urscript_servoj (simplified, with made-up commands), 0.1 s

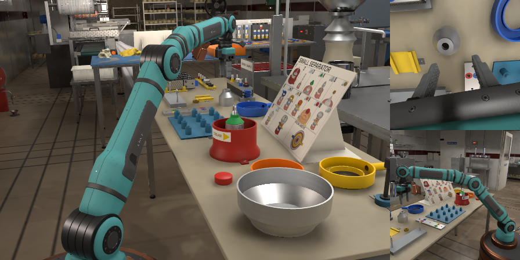R joints -28 38 46 0 96 -140, 898 435 147, 0 -1 -100, -21 -98 1, 58. Camera -234 -986 445, 53 79 -30, 83 -56 -3
servoj([-0.4803, 0.6589, 0.8054, -0.0066, 1.6755, -2.4513])
rq_move(121)

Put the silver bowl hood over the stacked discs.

servoj([-0.4892, 0.7076, 0.7601, 0.0013, 1.6700, -2.5375])
